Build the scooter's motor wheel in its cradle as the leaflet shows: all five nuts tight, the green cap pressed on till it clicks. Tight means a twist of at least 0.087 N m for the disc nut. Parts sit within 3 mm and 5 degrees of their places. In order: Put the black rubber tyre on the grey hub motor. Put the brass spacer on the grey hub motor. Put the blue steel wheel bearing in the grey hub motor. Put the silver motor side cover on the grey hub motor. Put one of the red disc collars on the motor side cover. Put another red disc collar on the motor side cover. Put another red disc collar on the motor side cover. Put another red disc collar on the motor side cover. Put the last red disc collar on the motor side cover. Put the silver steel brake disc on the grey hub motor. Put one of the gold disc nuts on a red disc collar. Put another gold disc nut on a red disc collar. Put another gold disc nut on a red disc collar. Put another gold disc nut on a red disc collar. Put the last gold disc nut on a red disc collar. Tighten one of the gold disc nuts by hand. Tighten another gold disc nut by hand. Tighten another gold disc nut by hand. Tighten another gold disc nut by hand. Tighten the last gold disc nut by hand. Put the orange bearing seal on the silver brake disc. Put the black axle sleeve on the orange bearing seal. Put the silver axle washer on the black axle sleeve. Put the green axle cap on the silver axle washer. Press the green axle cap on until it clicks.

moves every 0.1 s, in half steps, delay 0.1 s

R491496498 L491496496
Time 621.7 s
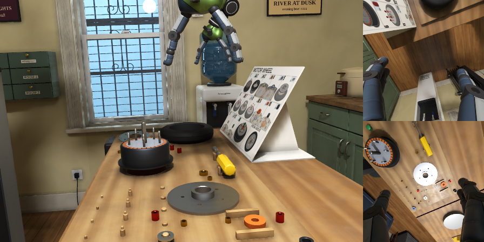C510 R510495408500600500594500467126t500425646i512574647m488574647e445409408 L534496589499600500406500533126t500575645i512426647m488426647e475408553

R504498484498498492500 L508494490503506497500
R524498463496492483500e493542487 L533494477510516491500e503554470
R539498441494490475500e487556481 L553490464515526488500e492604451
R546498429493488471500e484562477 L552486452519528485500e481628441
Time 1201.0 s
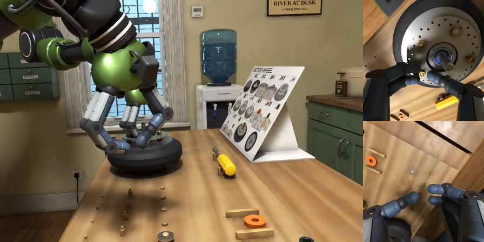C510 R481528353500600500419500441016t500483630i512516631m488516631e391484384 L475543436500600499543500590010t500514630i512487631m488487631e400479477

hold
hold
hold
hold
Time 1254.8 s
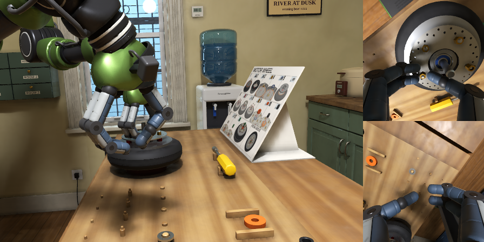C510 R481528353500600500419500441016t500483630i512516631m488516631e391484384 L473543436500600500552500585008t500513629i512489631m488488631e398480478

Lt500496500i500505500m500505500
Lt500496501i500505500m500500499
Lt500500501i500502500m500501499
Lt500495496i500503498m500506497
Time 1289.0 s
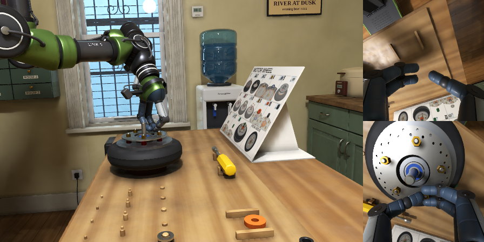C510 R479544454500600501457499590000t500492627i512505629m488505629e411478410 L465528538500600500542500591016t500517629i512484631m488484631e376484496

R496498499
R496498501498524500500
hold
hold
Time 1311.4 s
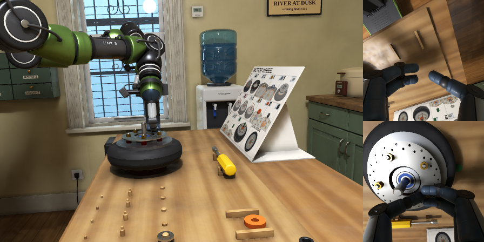C510 R479544454500600499491501600000t500493627i512505629m488505629e415476413 L465528538500600500542500591016t500517629i512484631m488484631e376484496

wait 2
R497496503t500504498i500498499
R497492503500492500500t500500499i500502501m500502501
R499492502502454500500t500495502i500506502m500506502
R499494504502408500500t500494502i500507502m500507502
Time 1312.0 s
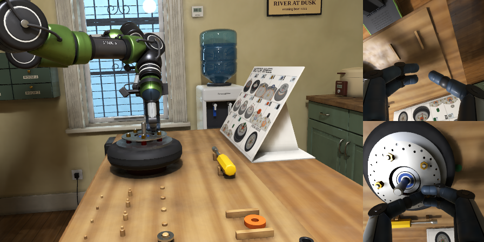C510 R479543454500600500485500599000t500491628i512507630m488507629e414476412 L465528538500600500542500591016t500517629i512484631m488484631e376484496

R499496502500372500500t500494502i500507501m500507501
R500496500500358500500t500497501
R500498498500352498500i500502500m500502500
R502498500500352498500
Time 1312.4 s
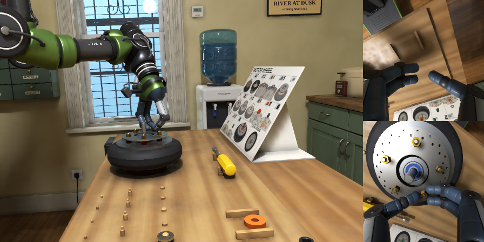C510 R479543455499600500423499563010t500486630i512513631m488513631e405481404 L465528538500600500542500591016t500517629i512484631m488484631e376484496

R500498500500350498500i500499500m500499500
R502496500501358498500
R502496500503398495500
R502496500503444495500
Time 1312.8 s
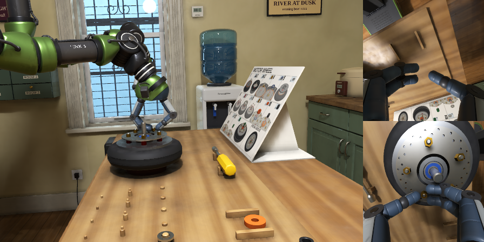C510 R479543455499600499400499491009t500486630i512512631m488512630e398483396 L465528538500600500542500591016t500517629i512484631m488484631e376484496

hold
hold
hold
hold
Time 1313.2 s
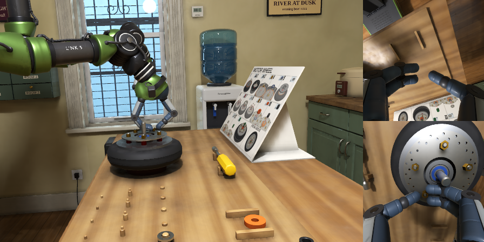C510 R479543455500600500402500482009t500486630i512512631m488512630e397483395 L465528538500600500542500591016t500517629i512484631m488484631e376484496

R498500499t500505500i500495500m500495500
R498502499
R498504499t500505500i500495500m500495500
R498504499500498500500t500501500i500495500m500495500
R498504499t500503498i500499499m500499499
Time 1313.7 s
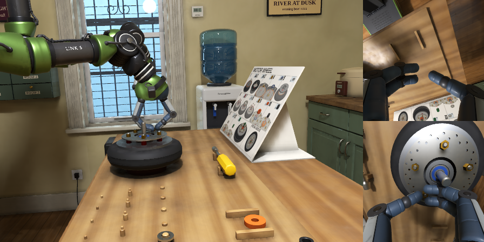C510 R479543455500600500402500482000t500490630i512508631m488508631e397483395 L465528538500600500542500591016t500517629i512484631m488484631e376484496

R498504499500506500500t500505496i500497497m500498497
R497504497500546502500t500507495i500496496m500497497
R497502497500592502500
R497502495500628500500m500496498
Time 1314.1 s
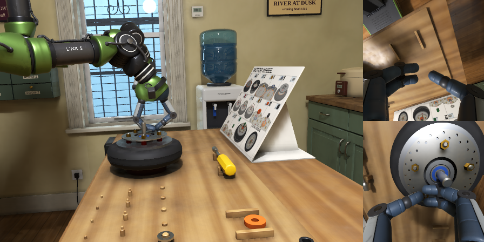C510 R479544455500600500400500493000t500492628i512506629m488506629e398483397 L465528538500600500542500591016t500517629i512484631m488484631e376484496

R495500495500644498500t500506497i500497499
R495500495498648499500
R493500498498650499500m500497499
R493500498498650499500
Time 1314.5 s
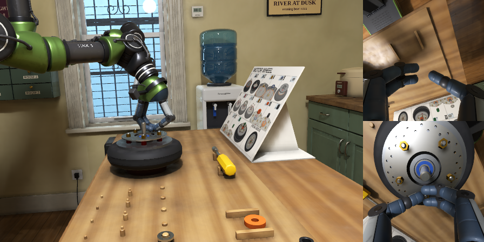C510 R479544454499600501424499565000t500493627i512505629m488506629e406480406 L465528538500600500542500591016t500517629i512484631m488484631e376484496

R493500498498644499500
R496498499496604501500
R496498499496558501500
hold
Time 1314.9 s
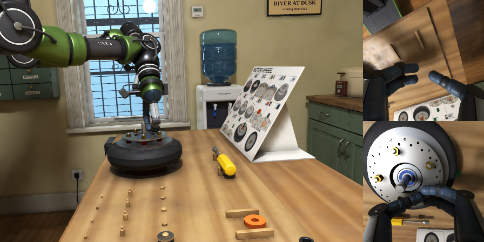C510 R479544454500600500485500599000t500493627i512504629m488506629e414476412 L465528538500600500542500591016t500517629i512484631m488484631e376484496

hold
hold
R498498500500502500500
hold
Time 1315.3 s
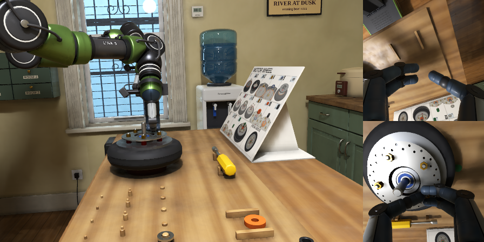C510 R479544454500600500491500600000t500493627i512504629m488506629e415476413 L465528538500600500542500591016t500517629i512484631m488484631e376484496

hold
hold
R499496502t500504498i500498499
R499492502500492500500t500500499i500502501m500501500
R499492502500454500500t500495501i500506501m500505501
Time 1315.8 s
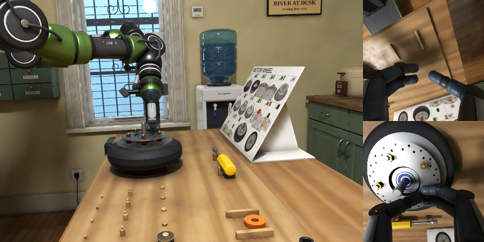C510 R479544454500600500491500600000t500493628i512505629m488506629e415476413 L465528538500600500542500591016t500517629i512484631m488484631e376484496

R500494502502408500500t500494502i500508502m500507502
R500496502502374500500t500494502i500507501m500506501
R500498500500358500500i500505501
R500498498500352498500t500499500i500501500m500501500
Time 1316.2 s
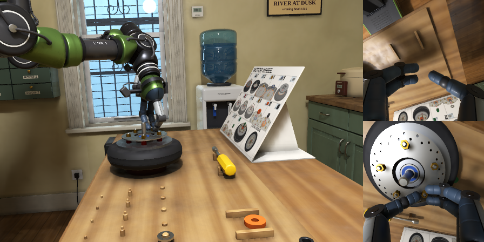C510 R479543455499600501437499578010t500486630i512513631m488513631e407480407 L465528539500600500542500591016t500517629i512484631m488484631e376484496

R500498498500350498500
R500498500501350498500
R500498500501360498500
R502496500503398495500
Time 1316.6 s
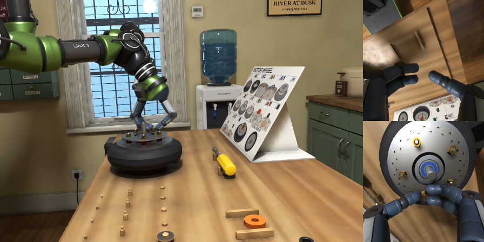C510 R479543455498600499400498506010t500486629i512513631m488513631e399483398 L465528538500600500542500591016t500517629i512484631m488484631e376484496

R502496500
hold
hold
hold
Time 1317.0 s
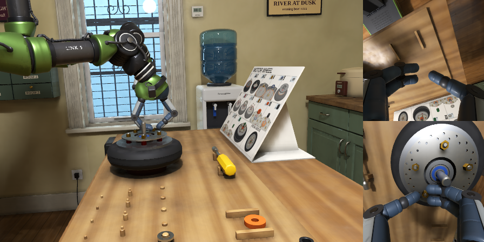C510 R479543455500600500402500481010t500486629i512513631m488513631e397483395 L465528538500600500542500591016t500517629i512484631m488484631e376484496

R498500499500500500500
hold
Rt500505500i500495500m500495500
R498500499
R498502499t500505500i500495500m500495500
Rt500501500i500495500
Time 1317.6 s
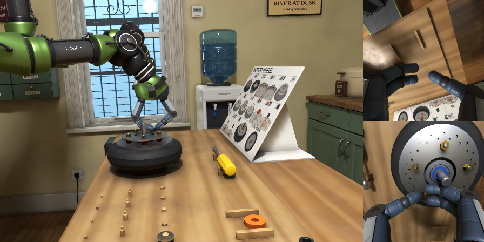C510 R479543455500600500402500481002t500490630i512509631m488509631e397483395 L465528538500600500542500591016t500517629i512484631m488484631e376484496

R498504499t500502499i500499499m500499499
Rt500504497i500498498m500497498
R497504497500524500500t500507495i500497497m500495497
R497504497500568500500m500495497
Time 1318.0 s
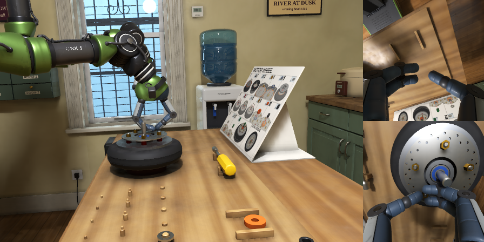C510 R479543455500600500402500482000t500491629i512506630m488508630e397483395 L465528538500600500542500591016t500517629i512484631m488484631e376484496

R495502495500612500500t500507496i500497498
R495500495500638500500m500496498
R495500495500648498500
R493500496498650499500
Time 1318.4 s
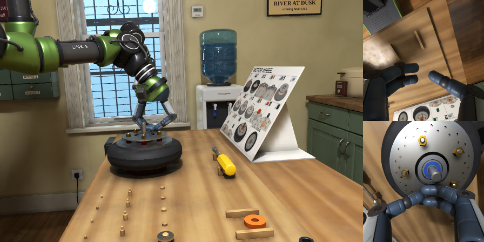C510 R479544455499600501408499539000t500492627i512505628m488505629e403482402 L465528538500600500542500591016t500517629i512484631m488484631e376484496

R493500496498650499500
R491500498498650500500
R493498498498624500500
R494498500496580501500
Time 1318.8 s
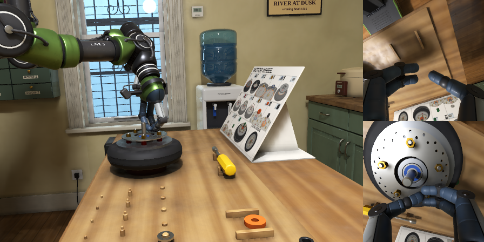C510 R479544454500600501467499594000t500493627i512505628m488504628e412477411 L465528538500600500542500591016t500517629i512484631m488484631e376484496

hold
R497498503498514500500i500497499
hold
hold
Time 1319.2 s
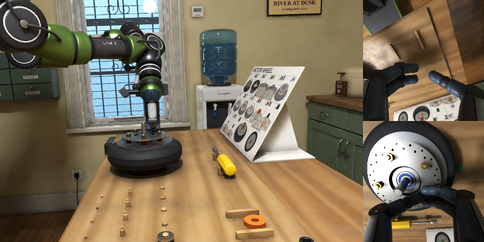C510 R479544453500600500491500600000t500493627i512504628m488504628e415476413 L465528538500600500542500591016t500517629i512484631m488484631e376484496

hold
R497494503t500505498
R497492503500492500500t500502499i500501500m500501500
R497492503500454500500t500497501i500505502m500505502
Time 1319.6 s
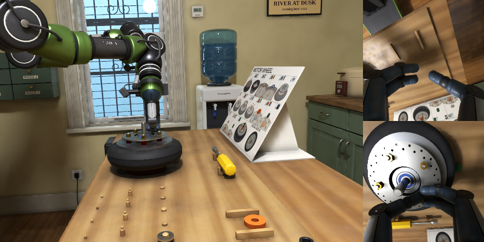C510 R479543453500600500491500600000t500493628i512504628m488504628e414476412 L465528538500600500542500591016t500517629i512484631m488484631e376484496

R499494504500408500500t500494502i500508502m500508502
R499496504500372500500t500494502i500509502m500509502
R499498502500356500500t500495501i500508502m500508502
R500498500500352498500t500498500i500504501m500504501
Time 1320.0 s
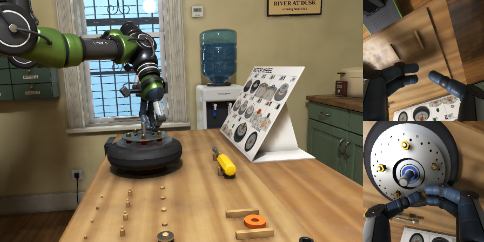C510 R479543455499600500437499578008t500487630i512512630m488512630e407480407 L465528539500600500542500591016t500517629i512484631m488484631e376484496

R501498498501350498500i500501500m500501500
R502498500501350498500i500499500m500499500
R502496500501358498500
R502496500501398496500
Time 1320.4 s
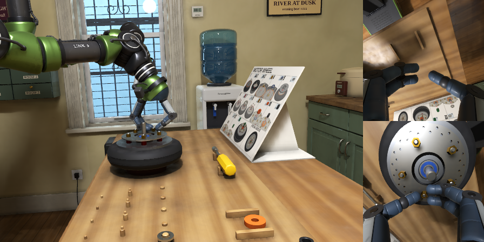C510 R479543455498600499400498506010t500486629i512513631m488513631e399483398 L465528538500600500542500591016t500517629i512484631m488484631e376484496

R502496500503442495500
hold
hold
hold
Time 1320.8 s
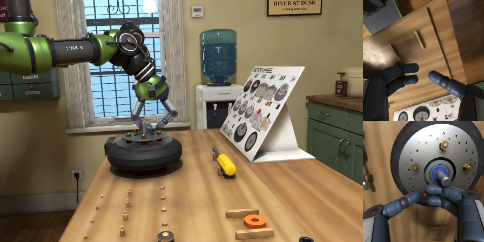C510 R479543455500600500402500481009t500486629i512513631m488512630e397483395 L465528538500600500542500591016t500517629i512484631m488484631e376484496

hold
R498500499t500505500i500495500m500495500
hold
R498502499t500505500i500495500m500495500
R498502499t500505500i500495500m500495500
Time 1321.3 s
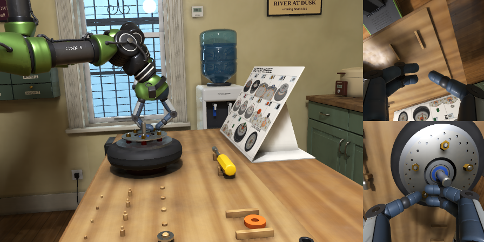C510 R479543455500600500402500481002t500490629i512509631m488509631e397483395 L465528538500600500542500591016t500517629i512484631m488484631e376484496

R498504499t500501499i500499499m500499499
R498504499500508500500t500503497i500498498m500498498
R495504497500546500500t500506495i500496497m500496497
R495502497500590500500
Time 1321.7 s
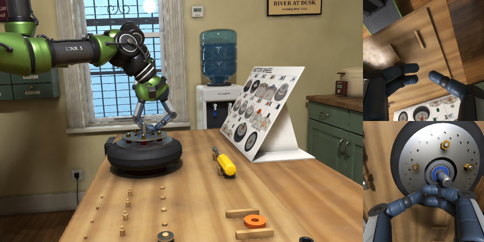C510 R479543455500600500401500483000t500491628i512507630m488507630e397483395 L465528538500600500542500591016t500517629i512484631m488484631e376484496

R495502495500626500500t500506497m500496498
R495502495500644498500t500506497
R495500495498650499500
R493500496498650499500
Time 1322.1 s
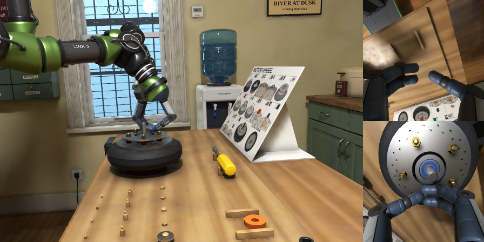C510 R479544454500600501412499548000t500492628i512505629m488506629e404481403 L465528538500600500542500591016t500517629i512484631m488484631e376484496

R493500498498650500500
R493500498498642500500
R495500497496604501500
R496500499496558501500
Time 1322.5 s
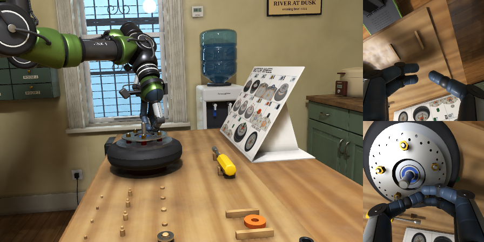C510 R479544454500600501475499597000t500493627i512505629m488506629e413477411 L465528538500600500542500591016t500517629i512484631m488484631e376484496

hold
hold
R498498500500502500500
hold
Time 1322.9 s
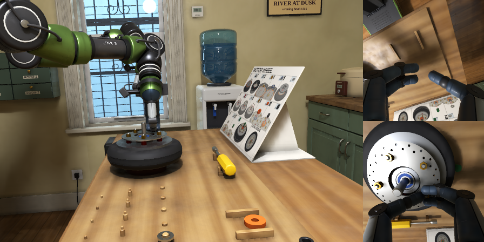C510 R479544454500600500491500600000t500493627i512505629m488506629e415476413 L465528538500600500542500591016t500517629i512484631m488484631e376484496

Rt500504498
R496494501t500500499i500502500m500501500
R498492500500476500500t500495501i500506501m500505501
R499492502500430500500t500494501i500507501m500506501
R500496502500388500500t500495502i500506502m500506501
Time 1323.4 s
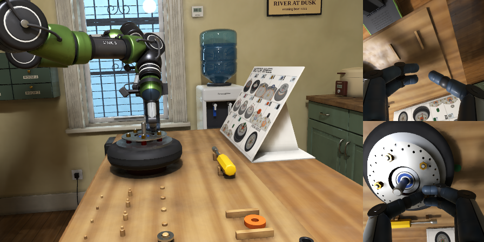C510 R479543454500600500485500599002t500490628i512509630m488509630e413477412 L465528538500600500542500591016t500517629i512484631m488484631e376484496

R500498500500364500500t500497501i500504501
R500498498500354500500i500501500m500501500
R500498498500352498500
R500498498501350498500
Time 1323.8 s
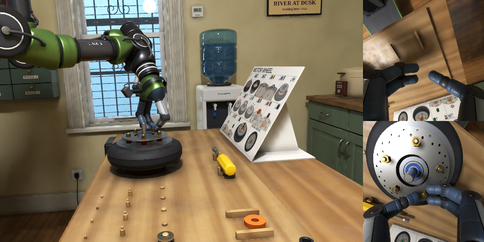C510 R479543455499600500422499563010t500486629i512513631m488513631e404481403 L465528538500600500542500591016t500517629i512484631m488484631e376484496

R500498500501352498500
R502496500501376496500
R502496500503422495500
hold
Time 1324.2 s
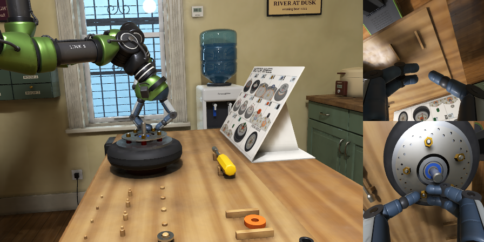C510 R479543455499600499400499491010t500486629i512513630m488513631e397483396 L465528538500600500542500591016t500517629i512484631m488484631e376484496

hold
hold
hold
R500500500500500500500t500504500i500496500m500496500
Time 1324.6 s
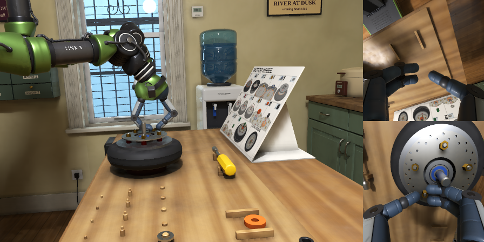C510 R479543455500600500402500482010t500486629i512513630m488513631e397483395 L465528538500600500542500591016t500517629i512484631m488484631e376484496

R500502500t500505500i500495500m500495500
Rt500505500i500495500m500495500
R498504499t500505500i500495500m500495500
R498504499t500501500i500499500m500499500
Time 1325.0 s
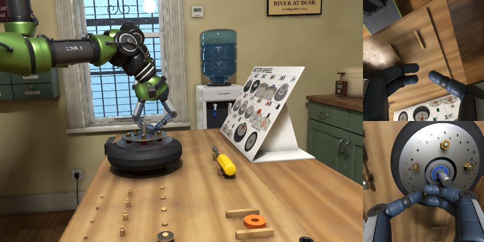C510 R479543455500600500402500481000t500491630i512508631m488508631e397483395 L465528538500600500542500591016t500517629i512484631m488484631e376484496

R498504499500506500500t500503498i500499499m500498499
R497504497500546500500t500505496i500497497m500497497
R497504495500590500500t500507495i500496497m500495497
R495502495500626500500t500506496
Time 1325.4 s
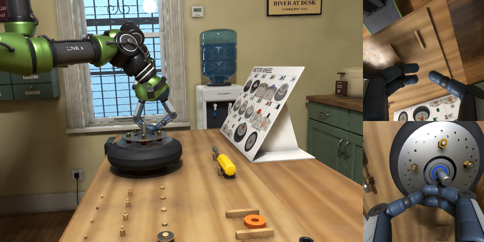C510 R480544455500600500400500501000t500492628i512506629m488506629e398483397 L465528538500600500542500591016t500517629i512484631m488484631e376484496

R495502495500644500500t500506497i500497499
R493500496500650498500
R493500498498650499500
R493500498498650499500
